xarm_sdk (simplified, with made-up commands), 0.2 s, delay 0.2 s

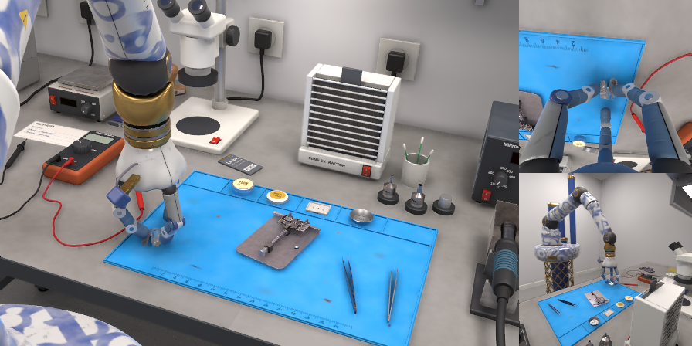R 406 403 22, 7 3 -100, -13 99 3, 33, tips 0 -17 146, 15 12 147, -32 19 147. Camera 75 -272 543, 52 69 -50, 81 -58 5
arm.set_servo_cartesian([406.2, 403.2, 22.0, 178.5, 4.2, -172.8])
arm.set_gripper_position(200)
arm.move_thumb(0.0, -17.5, 146.5)
arm.move_index(15.2, 12.5, 146.7)
arm.move_middle(-32.0, 18.6, 147.2)

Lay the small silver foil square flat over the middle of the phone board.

arm.set_servo_cartesian([401.4, 403.2, 23.3, 179.2, 3.3, -169.0])
arm.set_gripper_position(201)
arm.move_thumb(0.0, -17.1, 146.8)
arm.move_index(14.6, 12.7, 146.5)
arm.move_middle(-32.1, 18.7, 147.1)
